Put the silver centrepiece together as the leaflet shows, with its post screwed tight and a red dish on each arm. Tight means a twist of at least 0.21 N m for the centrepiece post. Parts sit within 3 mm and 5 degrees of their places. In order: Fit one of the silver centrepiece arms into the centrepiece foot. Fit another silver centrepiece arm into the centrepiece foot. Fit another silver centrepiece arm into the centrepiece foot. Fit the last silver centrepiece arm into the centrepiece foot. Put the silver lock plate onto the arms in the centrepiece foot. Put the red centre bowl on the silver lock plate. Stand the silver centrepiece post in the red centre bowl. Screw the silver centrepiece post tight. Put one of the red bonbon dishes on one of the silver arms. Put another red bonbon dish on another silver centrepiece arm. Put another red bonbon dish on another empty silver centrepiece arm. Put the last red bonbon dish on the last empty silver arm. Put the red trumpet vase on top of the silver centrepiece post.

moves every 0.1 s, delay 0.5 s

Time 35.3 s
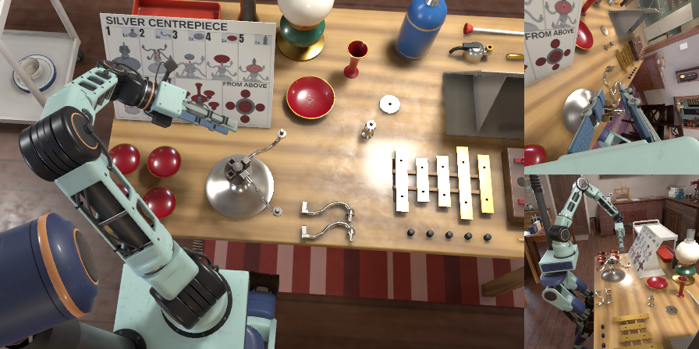C571 R479795385582556490552419475034e426697331

R498498498
hold
R500500500500500500500
R500500500
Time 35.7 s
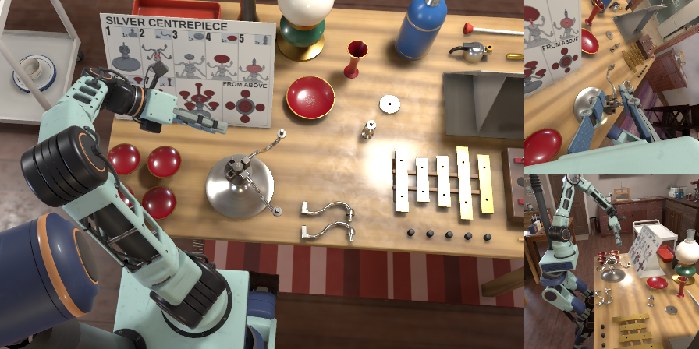C571 R473789381577564502560429463034e433686318

hold
B500499500
B499496500
B498493500
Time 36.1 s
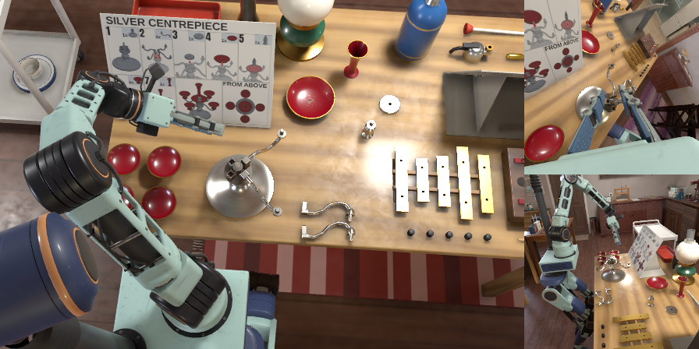C571 R472788380576565503561431461034e435684315

B498490500
B498487500
R500500500 B497484500
B496482501
B495480501
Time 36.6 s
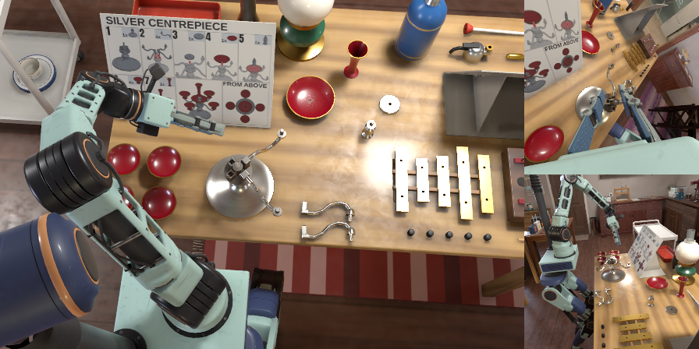C571 R473788380576565503561431462034e436683315

B495477500
B495475500
B494472501
B493470501
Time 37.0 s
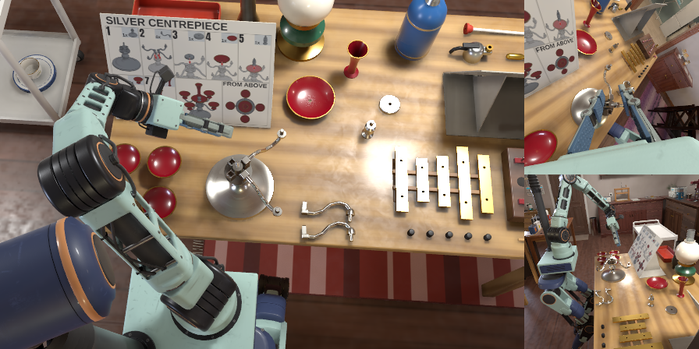C571 R478788378576565503561431462034e441683313

B493469500
B493468500
B493465501
B492464501
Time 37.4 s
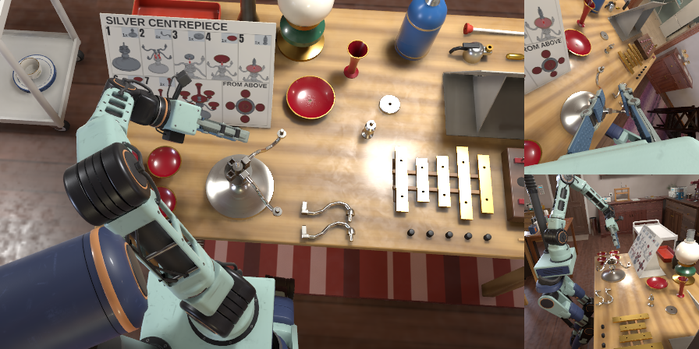C571 R488788376576565503561431462034e451683310

B492463501
B492462500
B492461500
B492461501
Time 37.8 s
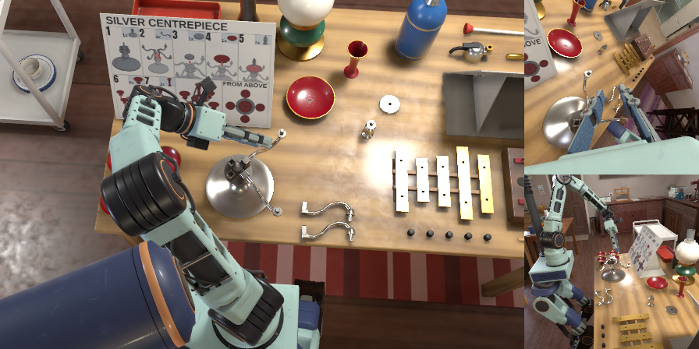C571 R500788372576565504561431462034e464683307

B492461501
B491460501
B491460501
B491460501
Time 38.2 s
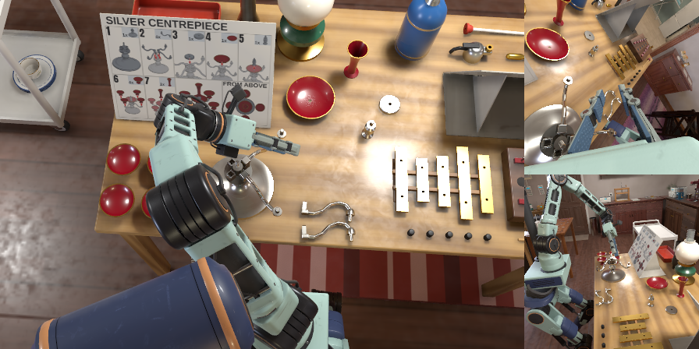C571 R516788367576565504561431462034e480683302

B492461500
B492462500
B492462501
B492463501
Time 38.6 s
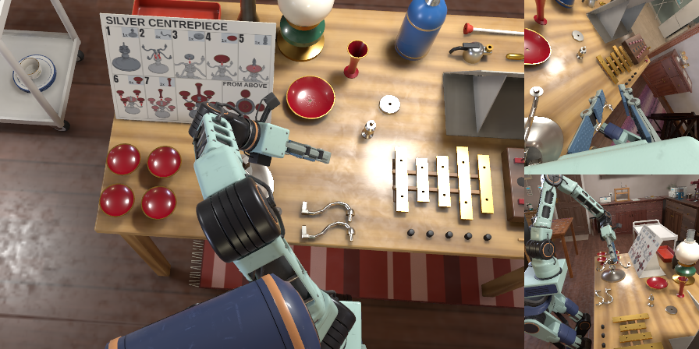C571 R533788363576565504561431462034e496683298

B492464501
B493466500
B493468500
B493470500
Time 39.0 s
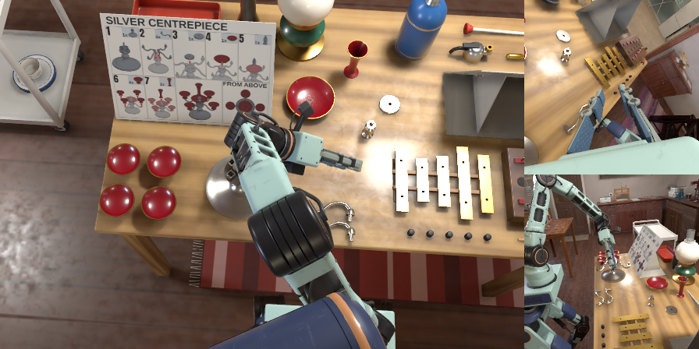C571 R550788358576565504561431462034e513683293

B494472501
B495473501
B495475501
B495478500
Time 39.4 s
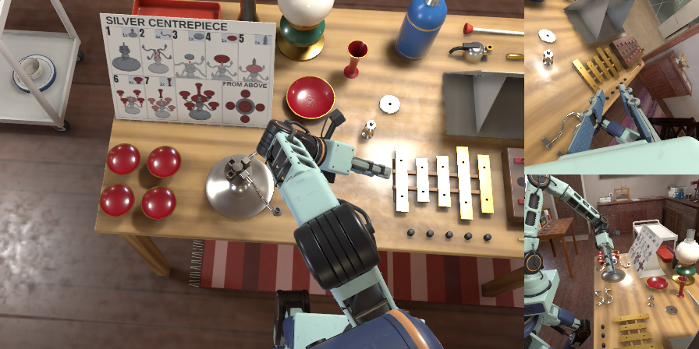C571 R565788354576565504562431462034e529683289

B496481500
B496484500
B497486500
B498489500
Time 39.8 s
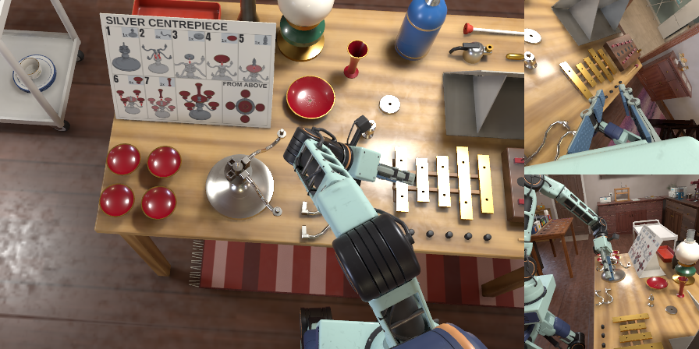C571 R577788351576565504562431462034e541683285

B498492500
B499494500
hold
hold
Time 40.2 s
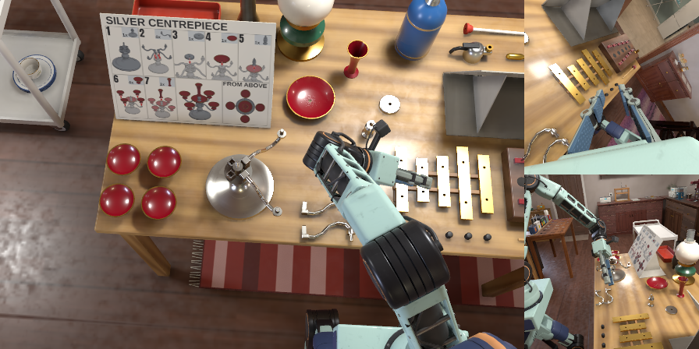C571 R585788349576565504562431462034e549683283

hold
hold
hold
R488505497502501502500
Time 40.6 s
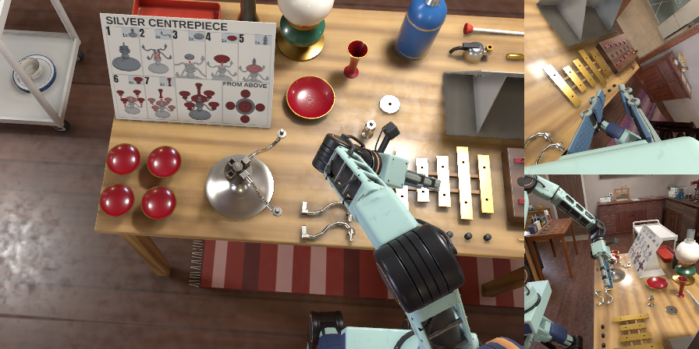C571 R589788347576565504562431462034e553683282

R476511493505502505500
R466516490507502507500
R463518489509503509500
R462520489510504510500
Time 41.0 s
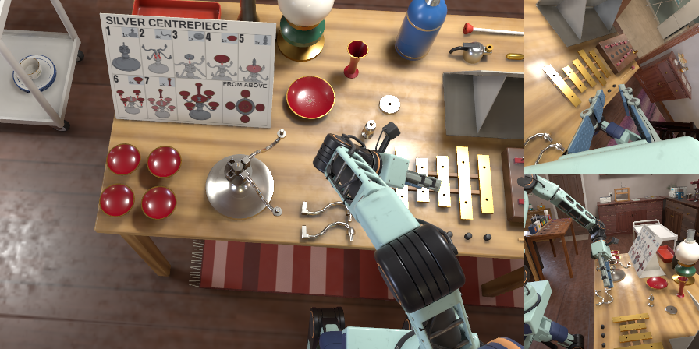C571 R589788348576565504562431462034e553683282

R462522489511504512500
R462522490512504512500
R463522491512504512500
R463522493511504512500
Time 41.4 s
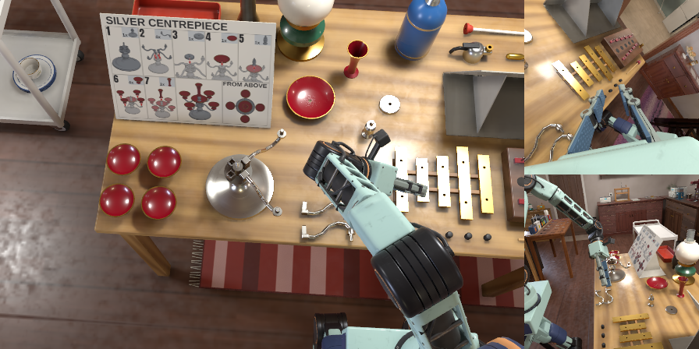C571 R580792345572569507565437457034e552683280

R463522493511504512500
R463523493511503512500
R465523493511503512500
R469523492509503510500
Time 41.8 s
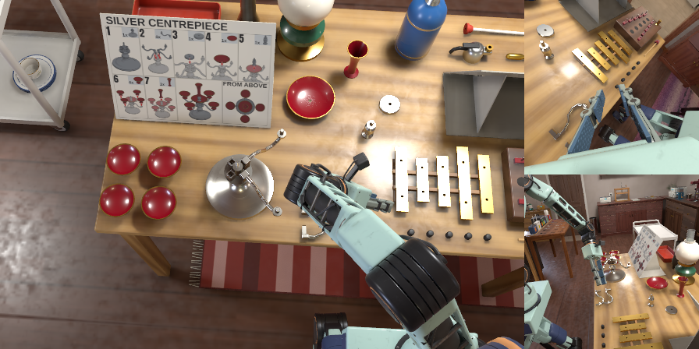C571 R564801340560578515570457443034e550683276

R473522491507502508500
R478520491506502507500
R484516491504501505500
R491509495502500503500
